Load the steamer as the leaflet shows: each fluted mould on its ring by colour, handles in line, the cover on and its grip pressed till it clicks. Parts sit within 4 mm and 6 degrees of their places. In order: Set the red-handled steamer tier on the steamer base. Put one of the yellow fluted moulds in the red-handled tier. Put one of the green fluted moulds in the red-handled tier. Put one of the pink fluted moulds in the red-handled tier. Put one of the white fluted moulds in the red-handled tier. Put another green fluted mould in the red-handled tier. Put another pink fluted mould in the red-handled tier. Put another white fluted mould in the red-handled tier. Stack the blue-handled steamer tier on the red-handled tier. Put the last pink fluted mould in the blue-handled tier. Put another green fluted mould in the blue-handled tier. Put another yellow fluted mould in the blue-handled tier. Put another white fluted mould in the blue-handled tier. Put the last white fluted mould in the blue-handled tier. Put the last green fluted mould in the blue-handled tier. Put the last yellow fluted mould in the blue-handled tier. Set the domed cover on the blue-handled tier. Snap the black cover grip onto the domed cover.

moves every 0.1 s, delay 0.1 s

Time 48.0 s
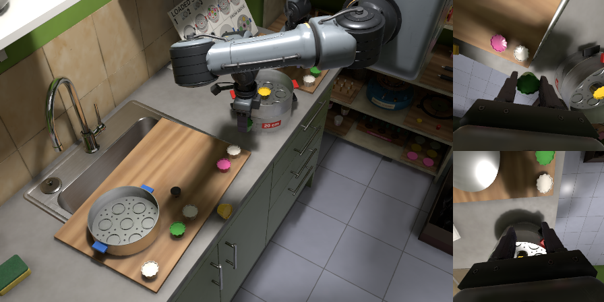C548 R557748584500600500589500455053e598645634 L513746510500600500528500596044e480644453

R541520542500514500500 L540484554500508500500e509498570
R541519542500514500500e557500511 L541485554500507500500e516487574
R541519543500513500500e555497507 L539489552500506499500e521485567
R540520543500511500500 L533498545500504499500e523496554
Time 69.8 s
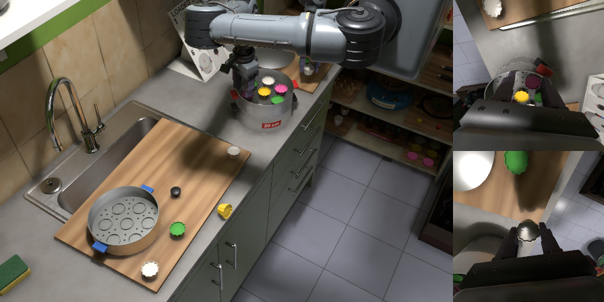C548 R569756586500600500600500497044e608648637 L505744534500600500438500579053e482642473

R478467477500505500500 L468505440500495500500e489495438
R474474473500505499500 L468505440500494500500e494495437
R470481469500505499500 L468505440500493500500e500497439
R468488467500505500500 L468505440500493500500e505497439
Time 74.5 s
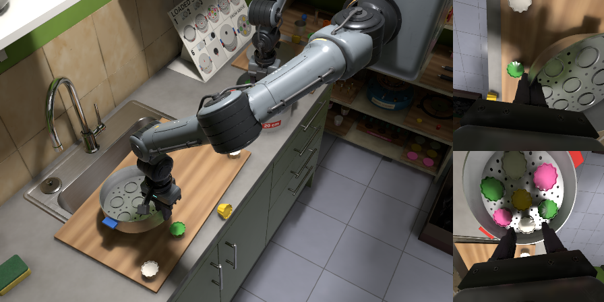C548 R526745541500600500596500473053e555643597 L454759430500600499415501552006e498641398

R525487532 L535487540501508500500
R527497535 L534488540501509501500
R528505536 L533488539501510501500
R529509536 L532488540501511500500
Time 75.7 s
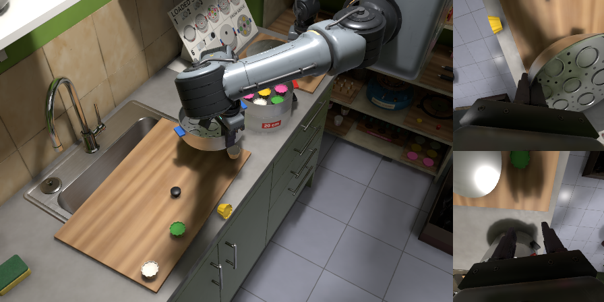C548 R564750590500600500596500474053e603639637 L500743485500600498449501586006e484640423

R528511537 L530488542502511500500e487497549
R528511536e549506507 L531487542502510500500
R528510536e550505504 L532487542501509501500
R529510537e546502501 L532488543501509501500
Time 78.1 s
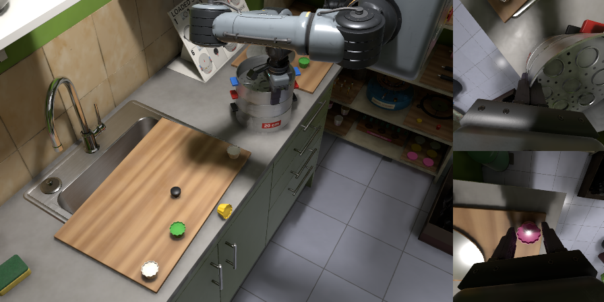C548 R597776632500600500596500474053e643648638 L534747530499600501475498597006e486646484

hold
R500500500500500500460 L499501500500500500540
R500500500500500500460 L499501500500500500540
R500500500500500500460 L500501500500500501540
L500501501501500501540
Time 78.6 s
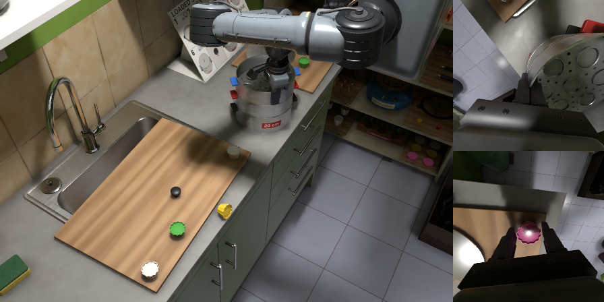C548 R597776632500600500596500474046e643648638 L534747530499600500475499597006e487646485

R500500500500500500490 L500501501501500500540
R500500500500500500490 L500501500500500500538
R500500500500500500490
hold
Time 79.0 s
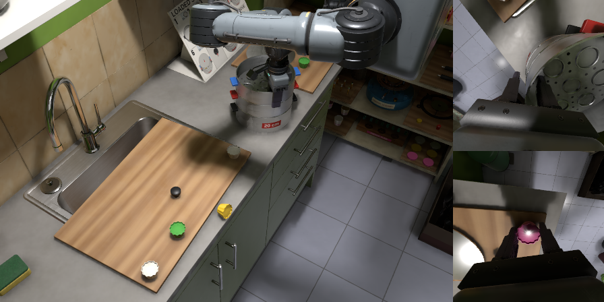C548 R597776632500600500596500474044e643648638 L534747530499600501475499597046e487646485

hold
hold
R497497498 L500495501
R492492492 L500485501
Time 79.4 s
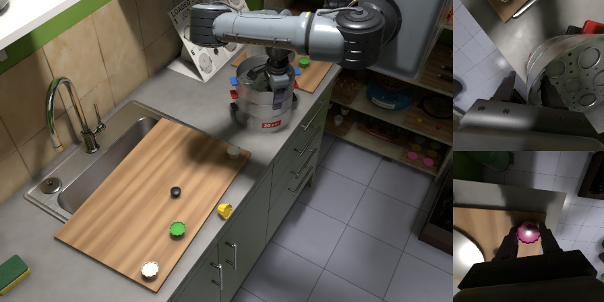C548 R597776632500600500596500474044e643648638 L534747530499600501474499597052e487646485

R482484481500501500500 L498472498
R472474470500503500500e486494503 L494460493e492462493
R465468461500503500500e479494504 L486465480e491457479
R463465459500504500500e471494504 L475484464e485475459
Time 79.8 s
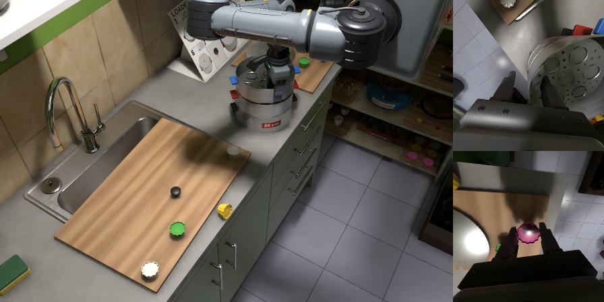C548 R588767622500600500596500471044e638646639 L532734528498600501475498597053e484632480

R463464456500505499500 L467502452
R462464457500505499500 L463512448
R463464458499505500500 L462517446
R463464457499506500500 L463519446500499500500
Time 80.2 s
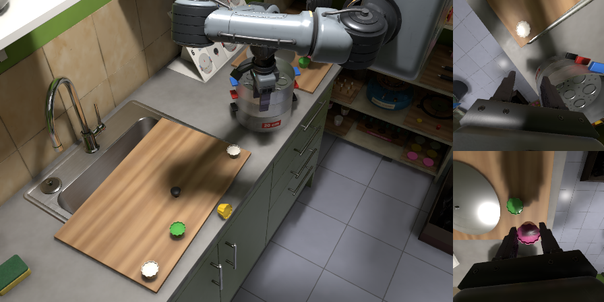C548 R571751603500600500593500464044e621644640 L517735507499600501475499597053e479632450

R463464457500506499500e443489491 L463519446
R461464457500506499500e439480486 L462518446500499500500e516509427
R462464457500505500500e439470481 L462518447e524514429
R463464458500505500500e442464475 L462518447499500500500e527514438
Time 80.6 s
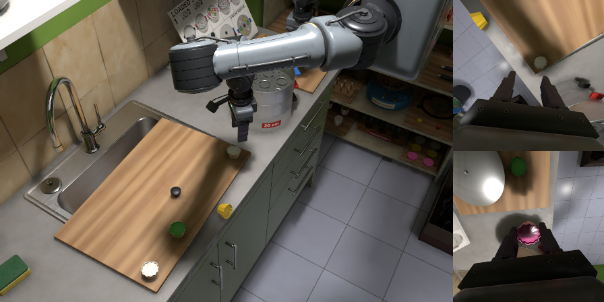C548 R554735584500600500590500456044e595635634 L501744483499600501473499596053e486637418

R463464458499505500500e446460469 L462518446499500500500e526507449
R462465457499505500500e452462465 L461518447500499500500e525502459
R464474459500504499500e457467461 L462518447e525503467
R466489461e461482462 L463518446e521504473
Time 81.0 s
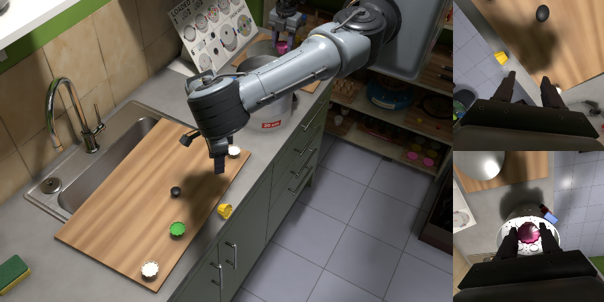C548 R538719565500600500586500450044e573618618 L483752459500600500472500596053e497639399

R473508470500501500500e470504471 L463518446
R483528481e479518481 L462518447500499500500
R492534491e488525491 L465520452
R498526497e496523500 L471520459
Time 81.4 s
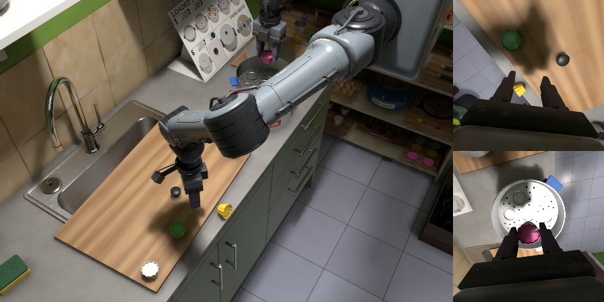C548 R528726554501600500586499448044e562624608 L467760435500600500471500596053e502640393

R500514500 L480519472
R500505501 L490517487e497510505
R500501501 L497512497e500509502
hold
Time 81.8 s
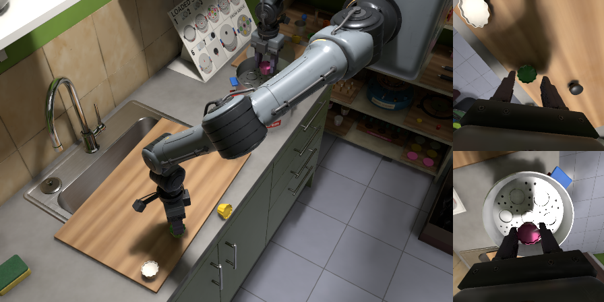C548 R527731553501600500586500448044e562628608 L460768425500600500471500596053e500644395

hold
hold
hold
R501510501 L502504500
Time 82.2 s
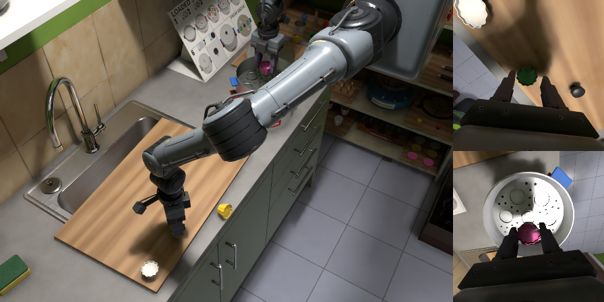C548 R528731553501600500586500448044e562628608 L460769425500600500471500596053e501644395

R501521501500501501500 L503507499
R501528500 L503511499
R500529500 L501514500
R499522500 L500512500
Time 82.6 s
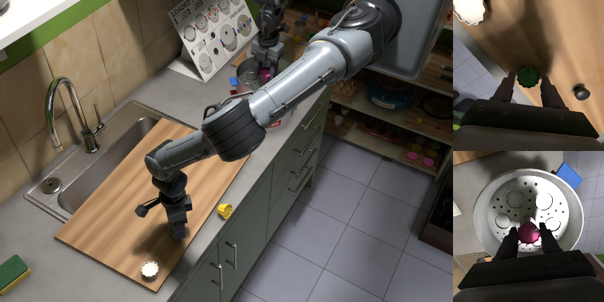C548 R528742553500600500585500448044e561635607 L461773425500600500471500596053e499646397

R500512501 L500507500
R500505500 L500503500
L500501500
R500500500
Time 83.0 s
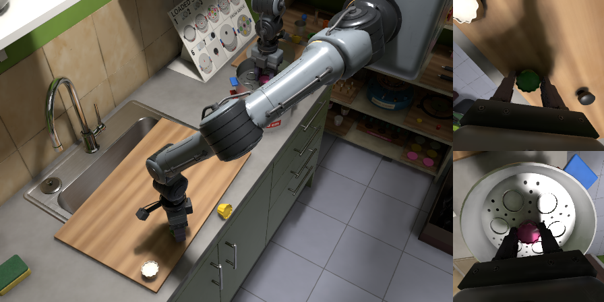C548 R528745554500600500585500448044e561638607 L460775424500600500471500596053e499647398

hold
R500500500500500500510 L500500500499500500460
R500500500500500500509 L500500500499500500460
L500500501500500500460
hold
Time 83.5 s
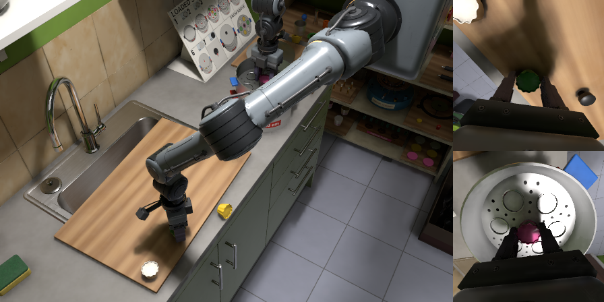C548 R528745554500600500585500448044e561638607 L460775424500600499471501596051e499647398

L500500500500500500460
L500500499500500500490
R500499500 L500498500500500500490
R500492500 L501491503500500500490
R500483502 L503482509
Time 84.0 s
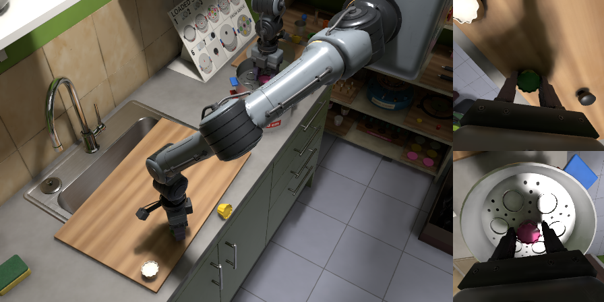C548 R528745554500600500585500448053e561637607 L461775425500600500471500596044e499646398

R502469508499500500500e509477511 L510474524500499500500e502495495
R506460515498500500500e517471518 L517469540e501490497
R511466530498500501500e529475529 L522471552500498500500e495492505
R515480541497499501500e539485536 L524475556500497500500
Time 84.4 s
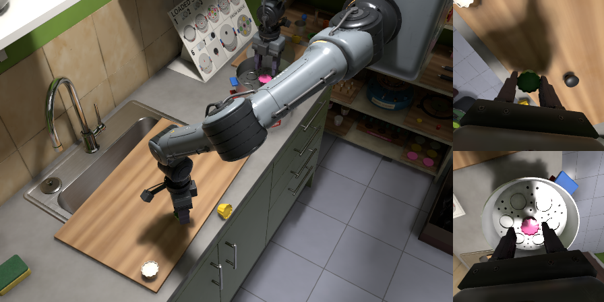C548 R529731559499600498585500448053e569626616 L466763438499600500470500595044e500642396

R518497549496499502500e547495538 L526479558500497499500
R520511552495499502500 L525479559500497499500
R520518553494499502500 L525480559500497499500
R520520553494499503500 L525480559500497500500e477499539
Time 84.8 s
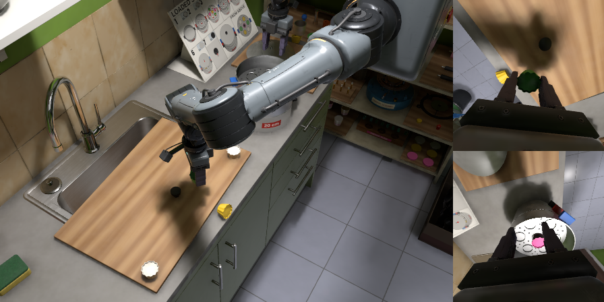C548 R537731580496600492586499449053e591627632 L477753463500600500465500594044e492643406

R520521553494500503500 L525480559500497500500
R519521552494500503500 L525480559500497500500
R519520552494499503500 L525480559500496499500
R520520552494499504500 L525479559500496499500e484497556
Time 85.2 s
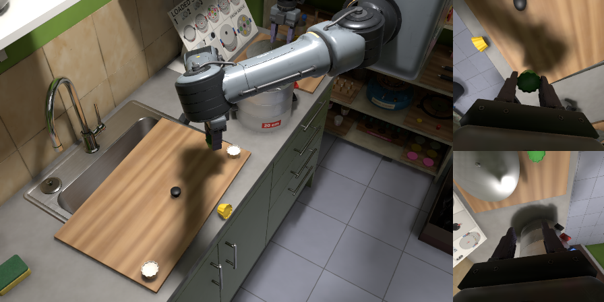C548 R546740604492598482586498450053e612633639 L488744490499600500461500592044e483643427

R519520552494499504500 L525479559500497500500e487490560
R520520552494499503500e526514502 L525480558500497500500e492485565
R518520553494499503500 L525480559500497500500e498478568
R519520552495500503500e511517500 L525480558500497500500e504479566
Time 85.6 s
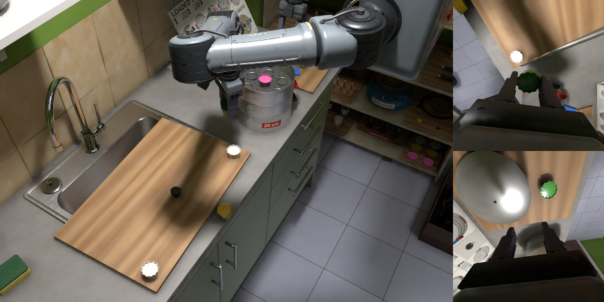C548 R555749627488595472587497451053e623637640 L499735516500600500456500590044e479636456

R518520553495500504500e505518499 L524481559501497500500e510477564
R522522551495499503500 L525484556500497499500e516481561
R518519552496499503500 L521491551e516492550
R518521550497500502500 L517502540e514504538
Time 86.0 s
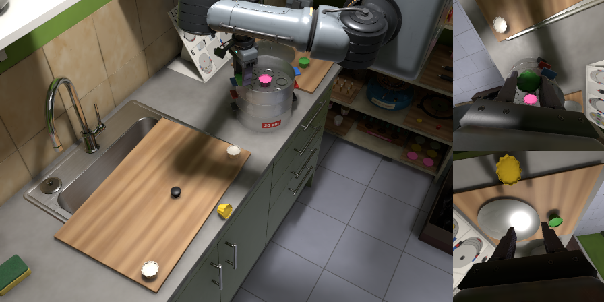C548 R563758651484592464588497453053e621646639 L510727542500600499452500588044e485629483

R515522541498500501500 L510510522
R510521530499500501500 L503514508
R504518514 L500509500
R501514502
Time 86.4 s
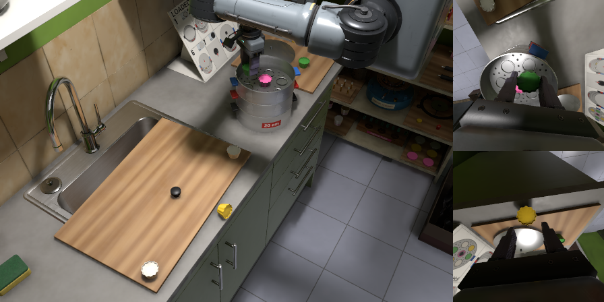C548 R569766666482590461588497453053e611655636 L514731550500600499452501588044e488632489

R499508499
hold
hold
hold
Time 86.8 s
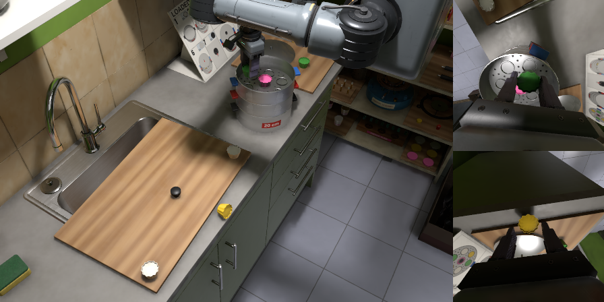C548 R569770666482590461588498453053e609658634 L514731550500600500452500588044e488632489

R499504498 L498510500
R498509496 L497521500
R497514494 L499528499
R496517493 L499529499
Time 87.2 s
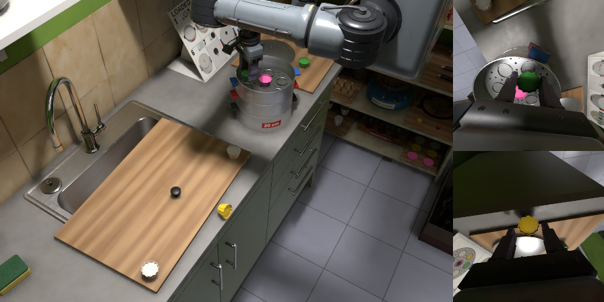C548 R568773665482590461588498453053e608661633 L513739550500600499452501588044e488637490

R497514494 L499522500
R498509497 L500512500
R499504499
L500501500
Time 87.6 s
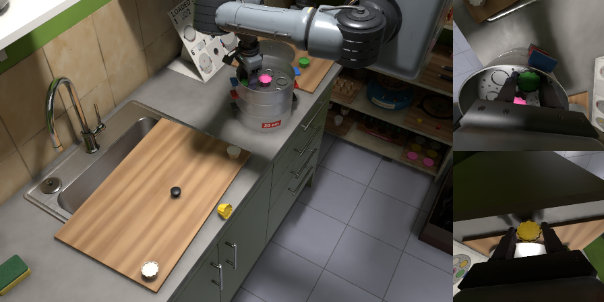C548 R567778663482590461588498453053e606665631 L513745550500600500452500588044e489641490

hold
hold
L500500500
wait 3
R500500500500500500460 L500500500500500500510
R500500500500500500460 L500500500500500500509
R500500500500500500460
hold
hold
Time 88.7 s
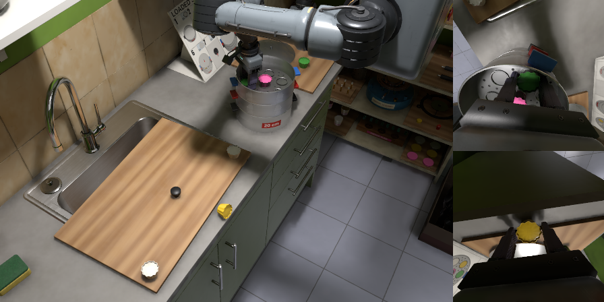C548 R567778663482590461588498453052e607665631 L513745550500600500452500588049e489641490

R500500500500500500460
R500499500500500500490
R500496499500500500490 L500493500
R499491498500500500490 L500483500
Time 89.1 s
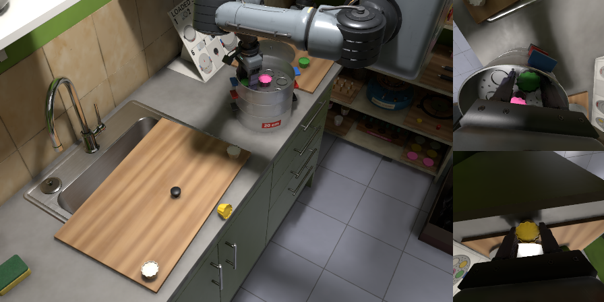C548 R567778663482590461588498453044e607664632 L513745550500600500452500588053e489641490

R496484490500501499500 L498469496
R492478480501501499500 L495459489
R488475471503501498500 L488468473
R486474464503501497500 L481487456e483486455
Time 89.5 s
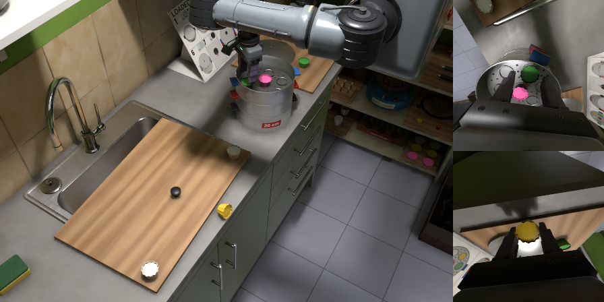C548 R565770657482591463588497452044e616653637 L511731547500600500452500588053e484632482

R485475460503501497500 L476502445
R484476459504502497500 L474510441
R484477460504502497500 L474515440
R485478459504502497500 L474515440e496503438
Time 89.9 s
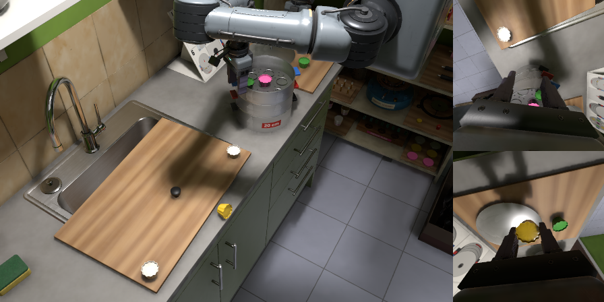C548 R558759640486594470586497449044e623645640 L500732522500600500452500588053e479632456

R484478460505503497500 L474514440e501501439
R485478460505503496500 L474514440e506502439
R484477460505502496500e484490500 L474515441e511503440
R484477460505502496500e479489499 L474514440e516502441
